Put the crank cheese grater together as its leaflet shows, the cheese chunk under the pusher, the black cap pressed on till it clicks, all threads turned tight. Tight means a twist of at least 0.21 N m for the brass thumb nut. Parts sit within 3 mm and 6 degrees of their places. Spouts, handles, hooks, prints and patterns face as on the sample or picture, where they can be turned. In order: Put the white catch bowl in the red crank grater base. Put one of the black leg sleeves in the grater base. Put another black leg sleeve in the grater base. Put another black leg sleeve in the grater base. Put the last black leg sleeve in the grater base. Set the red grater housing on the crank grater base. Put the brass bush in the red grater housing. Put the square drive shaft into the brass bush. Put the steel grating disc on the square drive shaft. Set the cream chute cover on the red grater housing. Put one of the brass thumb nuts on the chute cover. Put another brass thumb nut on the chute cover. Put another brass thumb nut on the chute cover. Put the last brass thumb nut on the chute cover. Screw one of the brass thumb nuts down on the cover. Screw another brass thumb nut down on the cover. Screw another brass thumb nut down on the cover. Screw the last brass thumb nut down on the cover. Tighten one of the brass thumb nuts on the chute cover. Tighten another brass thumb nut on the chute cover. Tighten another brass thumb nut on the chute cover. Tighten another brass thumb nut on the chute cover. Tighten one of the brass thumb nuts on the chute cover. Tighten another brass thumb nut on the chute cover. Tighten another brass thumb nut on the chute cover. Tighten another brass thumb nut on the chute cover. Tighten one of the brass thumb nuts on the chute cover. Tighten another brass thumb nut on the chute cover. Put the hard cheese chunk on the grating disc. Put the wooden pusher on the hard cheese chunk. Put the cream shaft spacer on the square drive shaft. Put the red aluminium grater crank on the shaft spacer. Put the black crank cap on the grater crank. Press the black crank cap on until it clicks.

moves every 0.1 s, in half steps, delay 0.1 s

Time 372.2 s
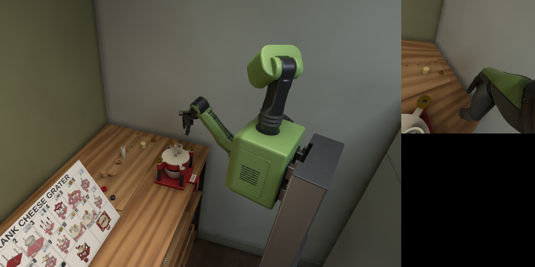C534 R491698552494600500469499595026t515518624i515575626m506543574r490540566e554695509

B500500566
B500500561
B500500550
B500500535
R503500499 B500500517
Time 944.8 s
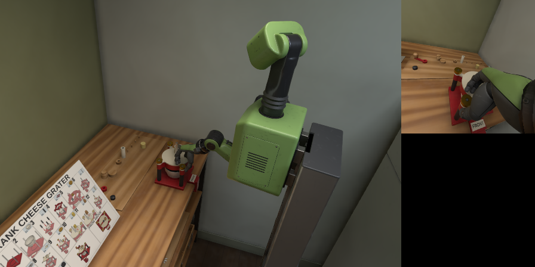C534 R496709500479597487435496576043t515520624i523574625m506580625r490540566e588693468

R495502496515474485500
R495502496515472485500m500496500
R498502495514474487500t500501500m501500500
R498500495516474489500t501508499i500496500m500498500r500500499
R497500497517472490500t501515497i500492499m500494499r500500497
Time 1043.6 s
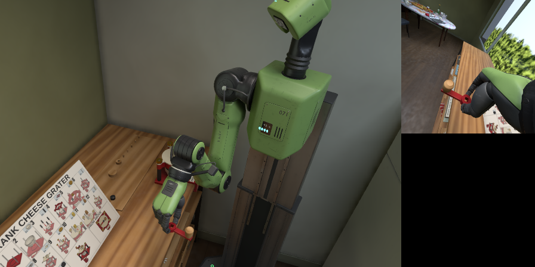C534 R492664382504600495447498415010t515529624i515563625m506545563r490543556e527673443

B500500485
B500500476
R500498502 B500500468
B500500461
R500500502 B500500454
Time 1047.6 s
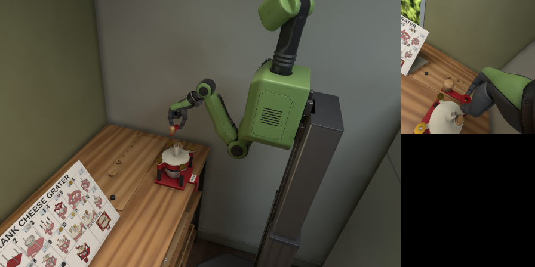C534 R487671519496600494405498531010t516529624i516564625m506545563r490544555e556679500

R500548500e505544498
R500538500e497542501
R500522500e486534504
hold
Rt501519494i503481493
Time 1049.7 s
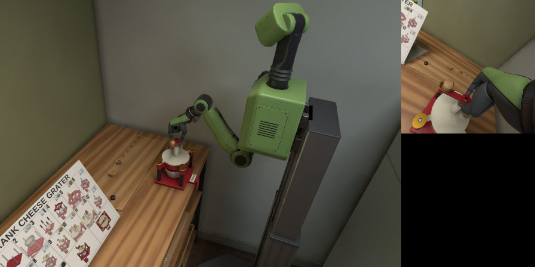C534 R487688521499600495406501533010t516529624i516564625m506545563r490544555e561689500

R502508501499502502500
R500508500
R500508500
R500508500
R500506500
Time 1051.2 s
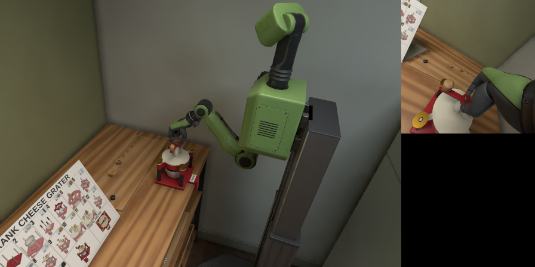C534 R488694521498600494406500534010t517529624i516564625m506545563r490544555e567690499

hold
hold
hold
hold
R500500500
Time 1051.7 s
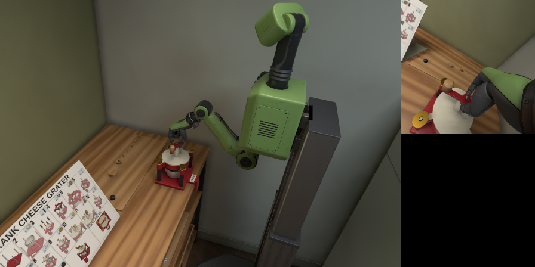C534 R488695521498600494406500534010t517529624i516563625m506545563r490544555e567690499

hold
hold
Rt501516495i501485495
Rt500506499i500494499
Rt500499500i500501500
Rt500498500i501502500
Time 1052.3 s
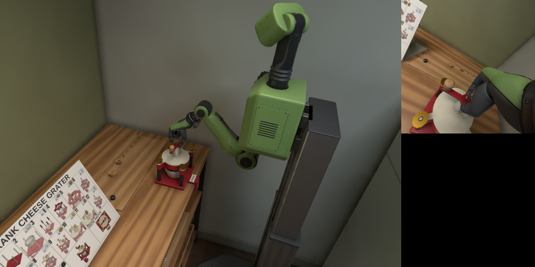C534 R488695521498600494406500534011t517528624i516565626m506545563r490544555e567690499

Rt500497500i501503500
Rt500496500i501504500
Rt500493500i500507500m500499504r500498504
Rt499494500i499506500m500498507r500499505
Rm500498507r500499505
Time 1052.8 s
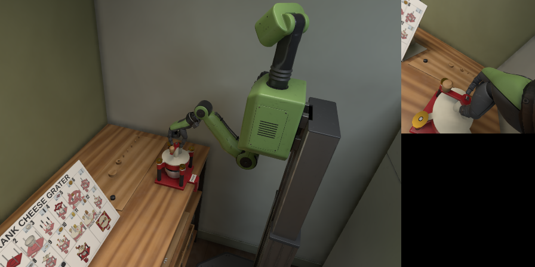C534 R488695521498600494406500534022t516521624i516572626m506543567r490542559e567690499

Rm500500506r500499505
Rm500501504r500499505
R500490500t499500500m500501503r500499504
R500478500
R497470510503500499500r500499501
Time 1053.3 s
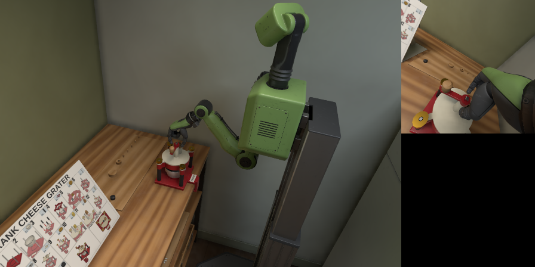C534 R488693521498600494406500534024t515520624i516574626m506543574r490541565e566690499

R492470523506500497500
R487486548511502492500
R481506570515504490500
R481514579517506491500
R486514575516506493500
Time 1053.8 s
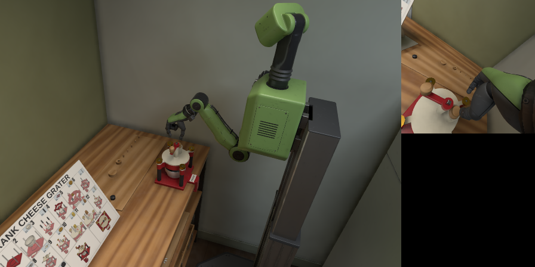C534 R484691535505600505407503537024t515520624i516574626m506543574r490540566e560688513

R492508560513504493500
R493504544511502497500
R498502524505502498500
hold
R501498503
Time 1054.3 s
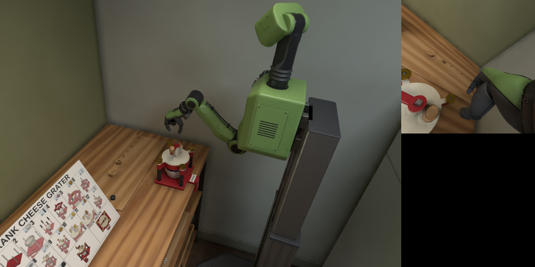C534 R483692545508599511408503539024t515520624i516574626m506543574r490540566e559686520

hold
R500500500
B500500506
B500500520
B500500537
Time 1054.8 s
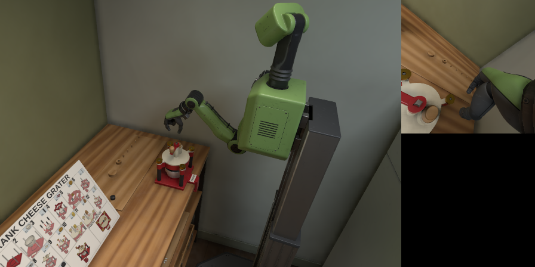C534 R482692544508599512408503538024t515520624i516574626m506543574r490540566e559686520

B500500551
R497500498 B500500561
B500500568
B500500572
B500500573
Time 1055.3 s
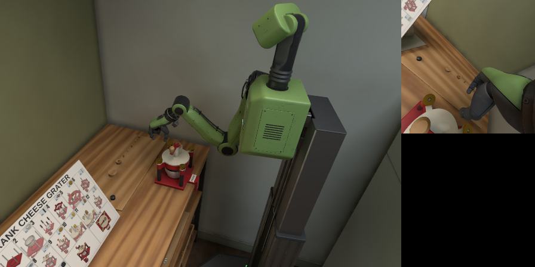C534 R463692519505599513401503515024t515520624i516574626m506543574r490540566e543686513

B500500570
B500500563
B500500552
B500500539
B500500524
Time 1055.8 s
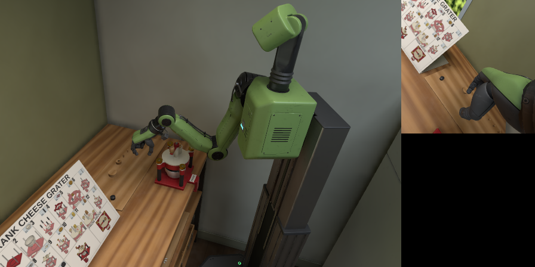C534 R452692492502599514400503494024t515520624i516574626m506543574r490540566e531686505

hold
R501500502
hold
hold
hold
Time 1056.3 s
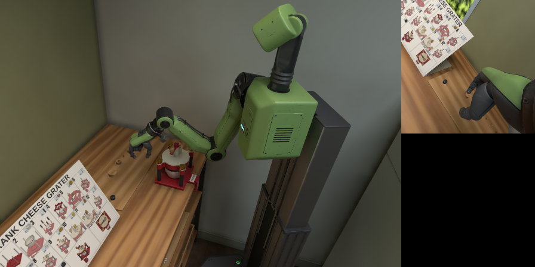C534 R452692491502599514400503492024t515520624i516574626m506543574r490540566e531686504

R497502499
R488510496
R474518493497500499500
R462532489496500501500
R450542485494500502500
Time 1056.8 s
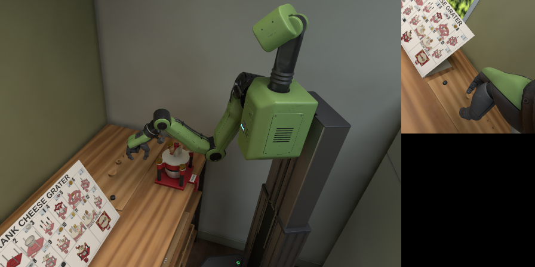C534 R448695490502599513400503492024t515520624i516574626m506543574r490540566e530686503

R441556479494500502500
R438564474492500503500
R438570471492500503500
R442574469491500501500
R448576467491500501500
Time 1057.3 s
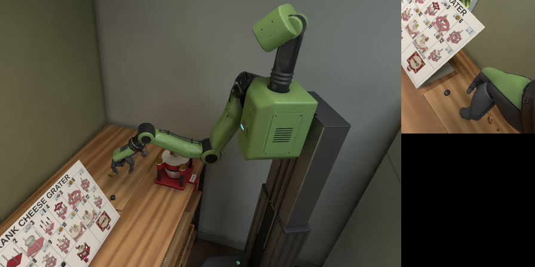C534 R431713483502600506400502492024t515520624i516574626m506543574r490540566e523684496

R455576465491500504500
R468572469492500503500
R479564475
R491550487497498502500
R497536495
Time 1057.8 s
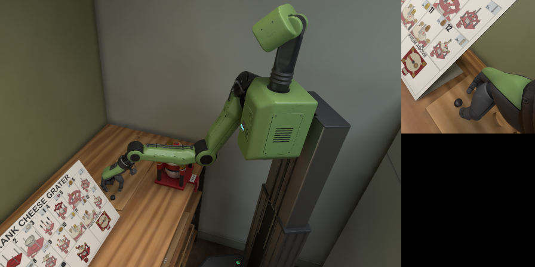C534 R423731475501600500400501492024t515520624i516574626m506543574r490540566e519683491

R500520500
R500506500500500500500
hold
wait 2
R499508498
R497518499
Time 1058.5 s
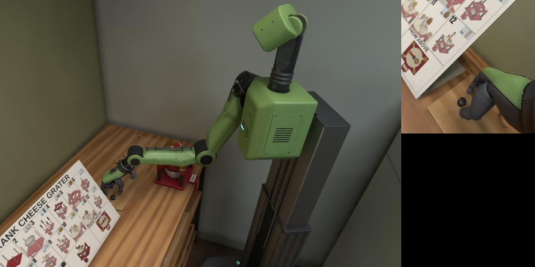C534 R423733475500600500400500491024t515520624i516574626m506543574r490540566e519683491

R499520498
R499518498
R499514498
R500512500
hold
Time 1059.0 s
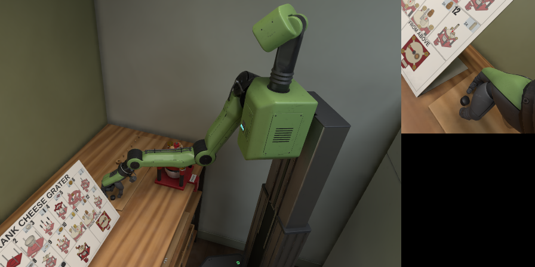C534 R422738475500600500400500491024t515520624i516574626m506543574r490540566e518682491

hold
Ri499500500
hold
Rt500504500i499495500
Rt500505500i500494500
Ri500494500
Rt500504500i500493499
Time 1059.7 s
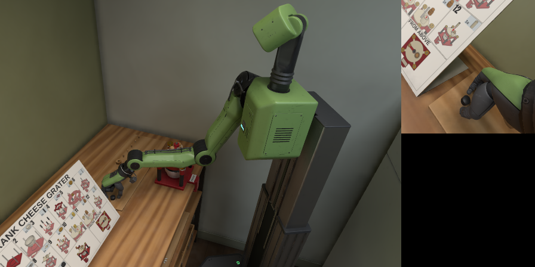C534 R422739475500600500400500491018t515524624i515571626m506543574r490540566e518682491

Rt500504500i500493499
Ri501494500
Rt500504500i501495500
Rt500504500i501495500
Rt500504500i501494500
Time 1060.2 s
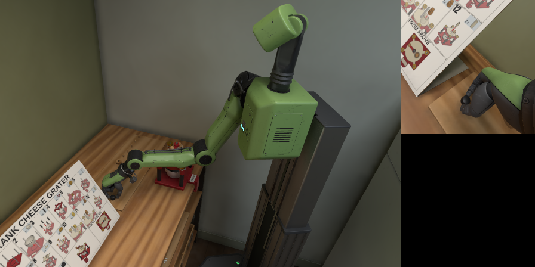C534 R422739475500600500400500491010t515528624i515564626m506543574r490540566e518682491

Rt500502499i500497499
Rt501507498i501493498m500500498r500500499
Rt501511497i501489496m500500497r500500497
Rt501511497m500500497
Rt501512497i502489497m500500497r500500497
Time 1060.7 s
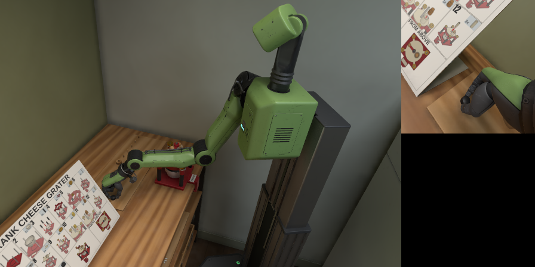C534 R422739475500600500400500491008t515529624i515561625m506544572r490540564e518682491

Ri502489497m500500497r500500497
Rm500500497
Rm500500497r500500497
R499494498
R500488500m500500497r500501497
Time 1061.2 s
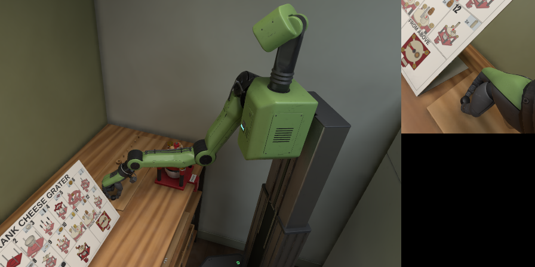C534 R422739475500600500400500491008t515529624i516561625m507544568r490540560e518682491

R500478500
R500472500m500500497r500501498
R501460502
R507452503
R520446509500502500500m500501499r500502499
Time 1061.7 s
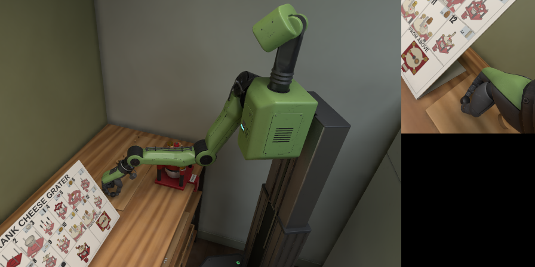C534 R423732475500600500400500491008t515530624i516561626m507544564r490541557e519683491

R539446515500504500500
R554448520500506500500
R558452519500506500500
R556456516500506500500
R549464513
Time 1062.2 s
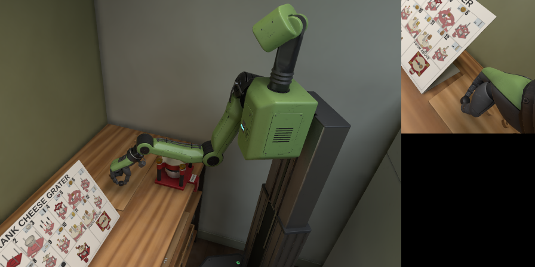C534 R435717480500600500400499496009t515530624i516561626m507545563r490543556e530687496

R537472509
R528480506499502498500
R516490502499502498500
hold
hold
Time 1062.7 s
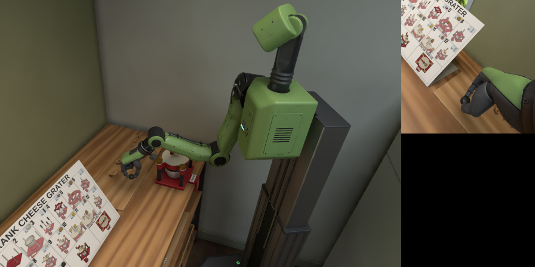C534 R442712482500600500400500498009t515530624i516561626m507545563r490543556e534688498

hold
hold
R500498500
R500490500e500490500
R500474500e500474500
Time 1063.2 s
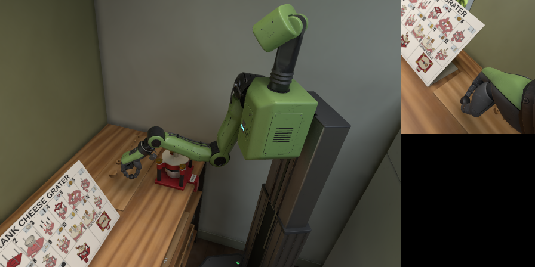C534 R442711481500600500400500498009t515530624i516561626m507545563r490543556e534687498

R500458500e498460501
R500450500e497456499
R500450500e497456499
R500456500e500458500
R500470500e503460501
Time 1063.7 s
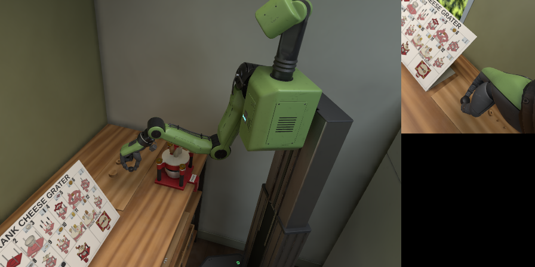C534 R442698481500600500400500498009t515530624i516561626m507545563r490543556e533676498

R500488500e503478501
hold
hold
hold
hold
B500500499
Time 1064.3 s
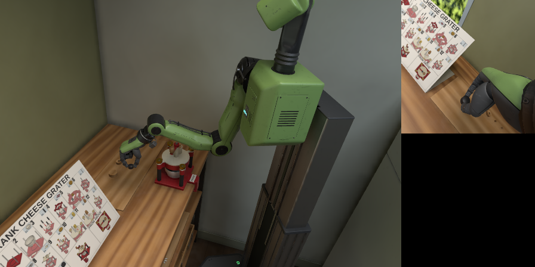C534 R442697481500600500400500498009t515530624i516561626m507545563r490543556e534673498

B500500490
B500500473
R501500502 B500500455
B500500443
R502500503 B500500435
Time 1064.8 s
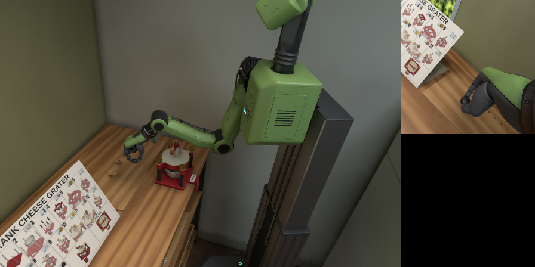C534 R446697497500600500400500510009t515530624i516561626m507545563r490543556e539673502

B500500432
R500498500500500500500t502512497 B500500435
B500500443
B500500456
B500500472
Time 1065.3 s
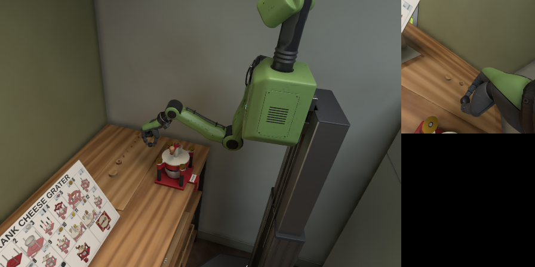C534 R459697525500600500405500531008t516530624i516561626m507545563r490543556e551673510

R498500499 B500500489
hold
R497500498
hold
hold
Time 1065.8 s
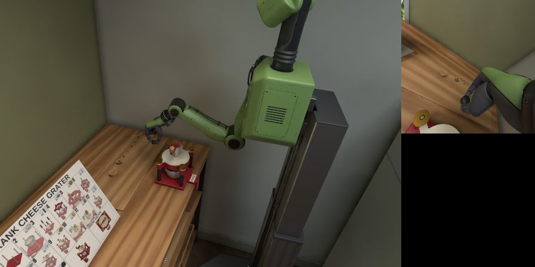C534 R460697527500600500406500533008t516530624i516561626m507545563r490543556e552673510

R502500501
hold
hold
R503498500
R514490498
R531480495
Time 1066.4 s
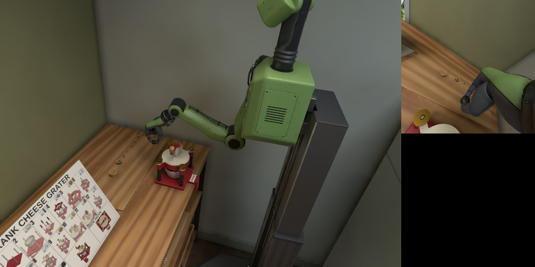C534 R461697527500600500406500533008t516530624i516561626m507545563r490543556e552673510

R552468491502502501500
R567458487
R579452484502502501500
R583452482
R576468481500502500500
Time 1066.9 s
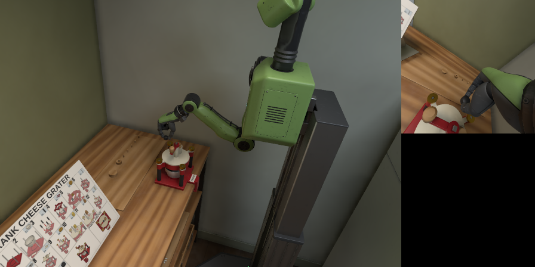C534 R479685524498600501406498535008t516530624i516561626m507545563r490543556e566675510

R559490484500500500500
R533514492
R510528497500498500500
R500522500
R498510499
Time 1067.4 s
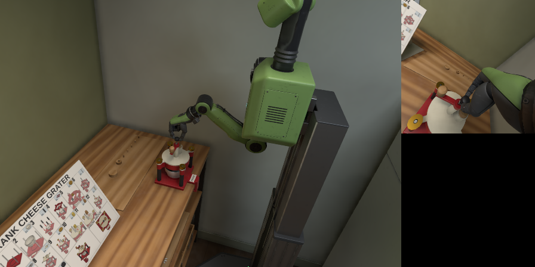C534 R488688522498600501406498534008t516530624i516561626m507545563r490543556e576675509

hold
hold
hold
R500502497500498500500
R501504496
R501504496
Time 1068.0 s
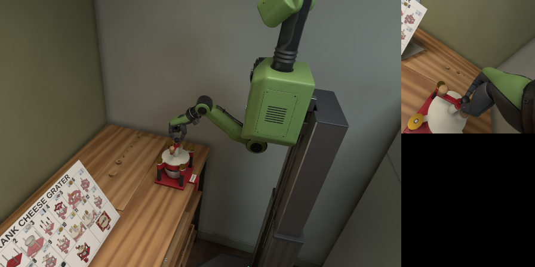C534 R487688521498600501406498533008t516530624i516561626m507545563r490543556e576675509

hold
hold
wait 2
R500504500
R500508500501498498500
R501510498
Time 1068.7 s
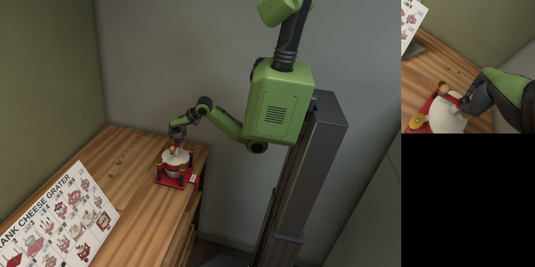C534 R488689521498600501406498533008t516530624i516561626m507545563r490543556e577675508

R501510498
R500506500
hold
hold
hold
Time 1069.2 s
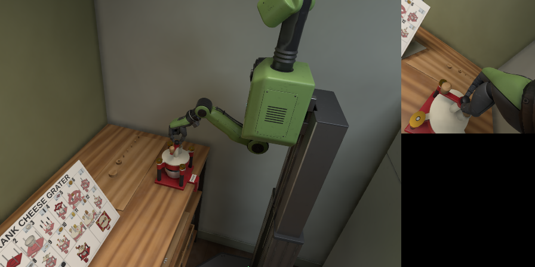C534 R488691521499600501405498532008t516530624i516561626m507545563r490543556e577675508

hold
R501500498500498500500
R501502498502498501500
R501504498502498501500
R500506500501498498500
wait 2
